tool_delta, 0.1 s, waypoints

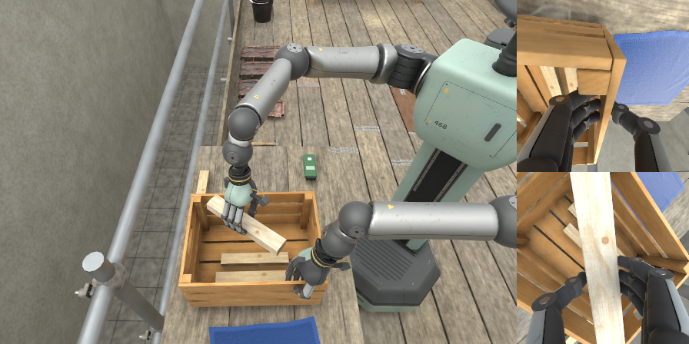R -56 792 458, 3 95 -31, -62 -23 -75, 40, tips 0 -30 145, 23 27 146, 0 27 147, -23 27 147. L 89 852 295, -33 94 -9, 4 -9 -100, 4, tips 0 12 144, 23 -9 146, 0 -9 146, -23 -9 146. Camera 1039, -2 78 63, 100 2 0

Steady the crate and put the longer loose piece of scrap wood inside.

R495498591500500500486t500524492i500488497m500487496r500487497 L500500499499499499496t500478489i500511496m500511496r500512494
